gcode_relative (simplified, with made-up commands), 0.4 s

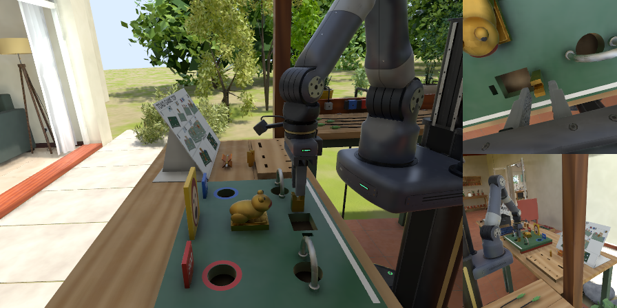R 382 147 106, -1 0 -100, -15 -99 0, 28. Base. Camera 599 677 393, -12 -93 -34, -99 14 -5

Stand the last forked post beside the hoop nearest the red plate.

G91 G1 X5.5 Y-72.2 Z32.9 A0.1 B-0.1 C-6.9 S33.3
